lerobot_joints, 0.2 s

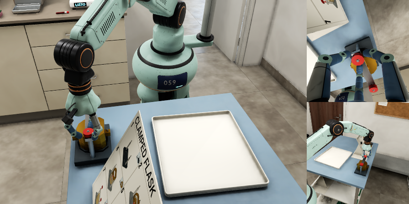R joints 37 47 60 5 66 107, 510 -389 131, 1 -1 -100, -82 -57 0, 38, tips 0 -29 146, 25 8 146, -19 17 145. Torso joints 287. Base. Camera 1155 -324 693, -79 17 -59, 21 98 -1
{"j1.pos": 37.0, "j2.pos": 46.9, "j3.pos": 60.1, "j4.pos": 4.6, "j5.pos": 66.2, "j6.pos": 106.6, "grip.pos": 27, "thumb_x.pos": 0.0, "thumb_y.pos": -28.8, "thumb_z.pos": 146.1, "index_x.pos": 24.7, "index_y.pos": 8.4, "index_z.pos": 145.9, "middle_x.pos": -19.4, "middle_y.pos": 17.0, "middle_z.pos": 145.5, "t1.pos": 287.1, "forward.pos": 0.0, "left.pos": 0.0, "turn_left.pos": 0.0}

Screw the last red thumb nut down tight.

{"j1.pos": 37.1, "j2.pos": 46.3, "j3.pos": 59.5, "j4.pos": 4.5, "j5.pos": 67.4, "j6.pos": 106.7, "grip.pos": 61, "thumb_x.pos": 0.0, "thumb_y.pos": -50.1, "thumb_z.pos": 146.9, "index_x.pos": 45.7, "index_y.pos": 26.5, "index_z.pos": 145.9, "middle_x.pos": -45.4, "middle_y.pos": 28.0, "middle_z.pos": 145.5, "t1.pos": 287.1, "forward.pos": -0.1, "left.pos": -0.1, "turn_left.pos": 0.0}
